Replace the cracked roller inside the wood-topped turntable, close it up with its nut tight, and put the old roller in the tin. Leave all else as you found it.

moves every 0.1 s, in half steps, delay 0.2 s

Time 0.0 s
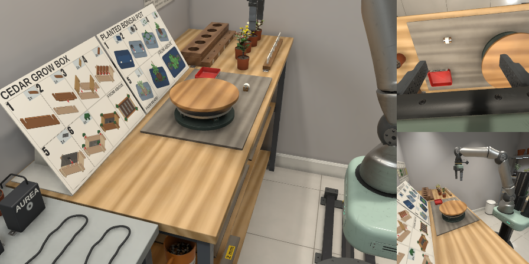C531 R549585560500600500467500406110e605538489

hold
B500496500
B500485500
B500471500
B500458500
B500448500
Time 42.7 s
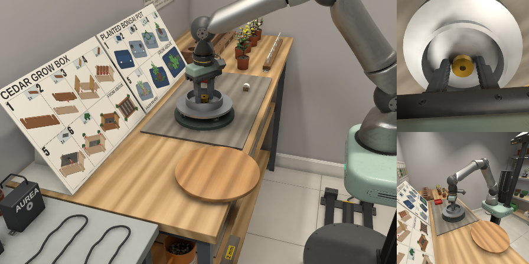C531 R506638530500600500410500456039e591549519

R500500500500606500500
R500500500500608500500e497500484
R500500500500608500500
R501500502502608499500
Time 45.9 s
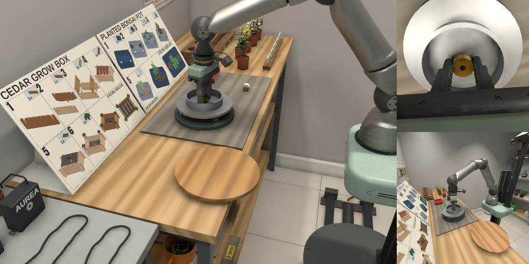C531 R506638530500600500462500407030e592550525

R500500500500394500500
R500500500500394500500
R500500500500394500500
R500500500500394500500
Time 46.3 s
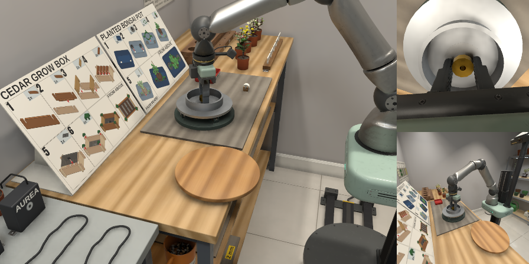C531 R506638530500600500541500409030e592551530

R500500500500394500500
R500500500500394500500e501512532
R500500500500396500500
R500500500500396500500
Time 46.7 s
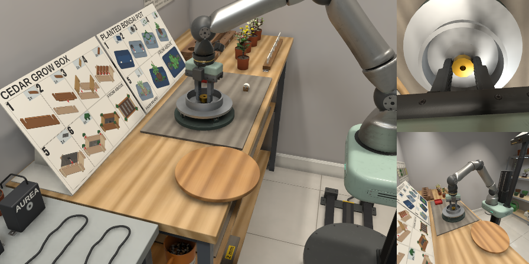C531 R506638530500600500594500467030e593553536

R500500500500394500500
R500500500500394500500
R500500500500394500500
R500500500500398500500
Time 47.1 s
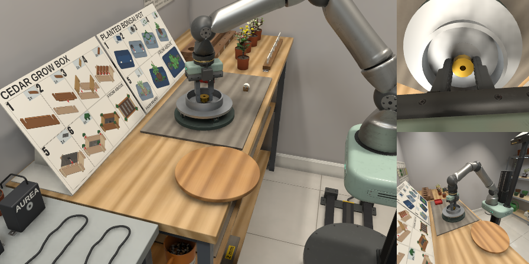C531 R506638530500600500589500545030e593555542

R500500500500416500500
R500498500500440500500e499514522
R500496500500468500500
R500496500
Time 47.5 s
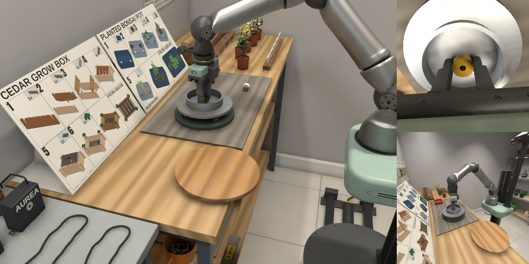C531 R506638530500600500545500589030e593559547

R499496498
hold
hold
hold
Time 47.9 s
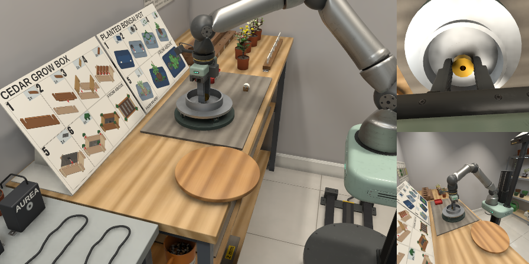C531 R506637530500600500542500591030e593559548

R500488500
R501476502500502500500
R506464515500510500500
R512458534500520500500
R520470561500536500500
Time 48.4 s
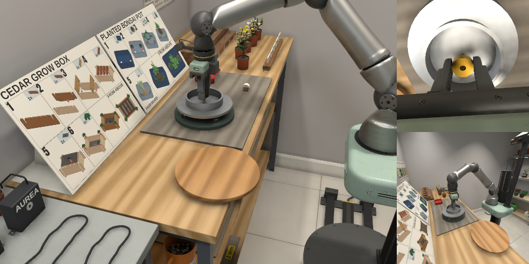C531 R507633531500600500544500590030e594557547

R527490584500552500500
R532500595500558500500
R534506594500560500500
R530526585500560500500
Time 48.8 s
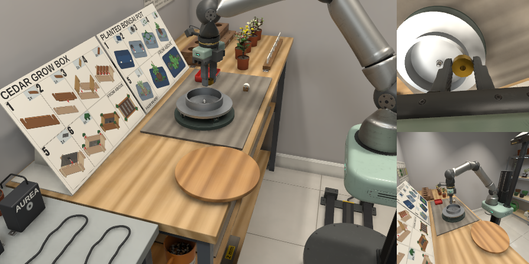C531 R512629548500600500573500569030e601553550

R524550572499556498500
R516570552502548499500
R510580533502540499500
R508568518500528500500
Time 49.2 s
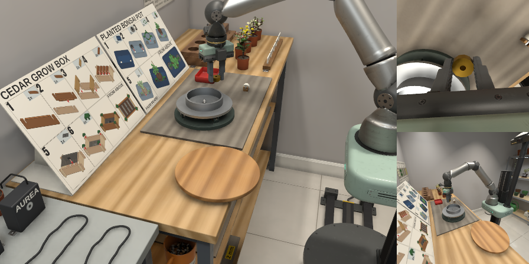C531 R518639564500600500595500533030e604554553

R505548511500516500500
R502528504
R500518500
R500508500500500500500
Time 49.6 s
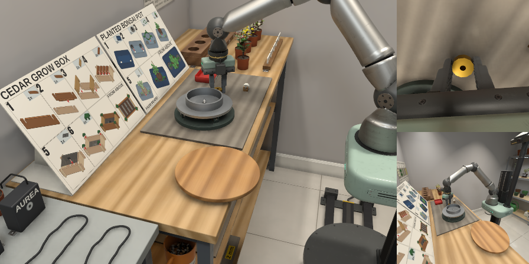C531 R519650566500600500598500519030e602557555

R500502500
hold
hold
R500500500500500500512
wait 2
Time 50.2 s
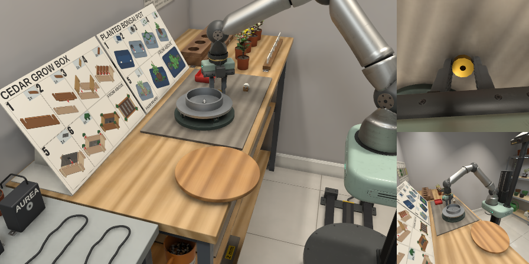C531 R519652567500600500598500519030e601557556

hold
R500492500
R500480500
R500460500
